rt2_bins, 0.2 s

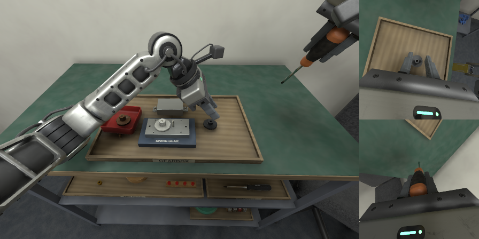R 472 -275 239, 49 -6 -87, 62 73 30, 29. L 443 -72 80, 2 -60 -80, -100 -3 0, 32. Base. Head 3 46. Camera 120 4 376, 69 4 -72, 6 -100 0

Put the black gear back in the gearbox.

0 128 128 128 128 128 128 211 128 128 125 128 128 129 181 128 128 128 128 128
